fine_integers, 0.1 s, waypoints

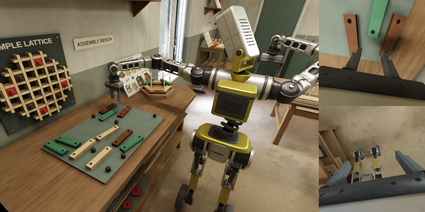R 378 -142 295, 0 0 -100, 0 -100 0, 110. L -132 705 107, 0 0 -100, 2 100 0, 48. Base. Camera -909 -13 632, 78 39 -49, 46 -88 3
37786,-14175,29515,-31407,-1,12,11000,-13239,70471,10699,-378,-31403,28,4793,0,0,0

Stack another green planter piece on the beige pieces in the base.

37803,-14158,29496,-31416,-1,2,11000,-20819,70291,8408,-66,-31384,-11,4793,-22,-1,0
